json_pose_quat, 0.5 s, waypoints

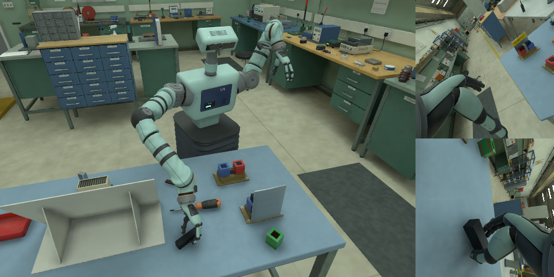R 657 -439 19, 11 -44 -89, 97 23 0, 39, tips 13 14 104, 18 65 105, 3 65 105. L 347 209 381, 0 0 -100, -100 0 0, 81, tips 13 10 103, 18 -89 104, 3 -90 105. Base. Camera 1166 -634 778, -73 40 -55, 49 87 -1
{"right": {"position": [0.657, -0.439, 0.019], "rotation": [0.184, 0.603, 0.763, -0.143], "gripper": 0.039, "thumb": [0.013, 0.014, 0.104], "index": [0.018, 0.065, 0.105], "middle": [0.003, 0.065, 0.105]}, "left": {"position": [0.347, 0.209, 0.381], "rotation": [0.001, -0.707, 0.707, 0.000], "gripper": 0.081, "thumb": [0.013, 0.010, 0.103], "index": [0.018, -0.089, 0.104], "middle": [0.003, -0.090, 0.105]}, "base": [0.000, 0.000, 0.000]}

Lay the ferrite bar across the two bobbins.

{"right": {"position": [0.656, -0.440, 0.019]}}
